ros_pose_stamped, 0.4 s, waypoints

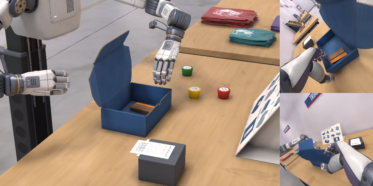R 424 -389 1020, -10 93 -35, 95 19 24, 32, tips 15 24 124, 21 70 125, 4 70 126, -12 70 122, -27 72 109. L 591 -1 923, 1 0 -100, -6 100 0, 70, tips 15 -4 124, 21 -89 125, 4 -89 125, -12 -90 122, -27 -88 109. Base. Camera 1345 -1415 1571, -47 78 -41, 86 52 0
right_pose: {position: {x: 0.4243, y: -0.3887, z: 1.0203}, orientation: {x: -0.467, y: -0.678, z: -0.430, w: 0.371}}
right_gripper: {position: 0.0316}
right_thumb: {thumb_x: 0.0151, thumb_y: 0.0237, thumb_z: 0.1242}
right_index: {index_x: 0.0213, index_y: 0.0702, index_z: 0.1255}
right_middle: {middle_x: 0.0037, middle_y: 0.0704, middle_z: 0.1256}
right_ring: {ring_x: -0.0125, ring_y: 0.0705, ring_z: 0.1216}
right_little: {little_x: -0.0269, little_y: 0.0719, little_z: 0.1090}
left_pose: {position: {x: 0.5906, y: -0.0012, z: 0.9228}, orientation: {x: -0.028, y: 1.000, z: 0.000, w: 0.003}}
left_gripper: {position: 0.0704}
left_thumb: {thumb_x: 0.0151, thumb_y: -0.0038, thumb_z: 0.1243}
left_index: {index_x: 0.0213, index_y: -0.0892, index_z: 0.1254}
left_middle: {middle_x: 0.0040, middle_y: -0.0893, middle_z: 0.1250}
left_ring: {ring_x: -0.0123, ring_y: -0.0896, ring_z: 0.1219}
left_little: {little_x: -0.0268, little_y: -0.0880, little_z: 0.1095}
base: {forward: 0.0000, left: 0.0000, turn_left: 0.000}

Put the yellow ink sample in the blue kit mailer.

right_pose: {position: {x: 0.4240, y: -0.3877, z: 1.0202}, orientation: {x: -0.467, y: -0.678, z: -0.430, w: 0.371}}
right_gripper: {position: 0.0314}
right_thumb: {thumb_x: 0.0148, thumb_y: 0.0231, thumb_z: 0.1243}
right_index: {index_x: 0.0213, index_y: 0.0700, index_z: 0.1254}
right_middle: {middle_x: 0.0037, middle_y: 0.0704, middle_z: 0.1258}
right_ring: {ring_x: -0.0125, ring_y: 0.0709, ring_z: 0.1217}
right_little: {little_x: -0.0270, little_y: 0.0720, little_z: 0.1089}
left_pose: {position: {x: 0.6548, y: 0.1364, z: 0.9039}, orientation: {x: -0.072, y: 0.997, z: 0.002, w: 0.001}}
left_gripper: {position: 0.0707}
left_thumb: {thumb_x: 0.0151, thumb_y: -0.0033, thumb_z: 0.1243}
left_index: {index_x: 0.0213, index_y: -0.0897, index_z: 0.1253}
left_ring: {ring_x: -0.0123, ring_y: -0.0898, ring_z: 0.1219}
left_little: {little_x: -0.0277, little_y: -0.0916, little_z: 0.1081}
base: {forward: -0.0001, left: -0.0005, turn_left: 0.000}
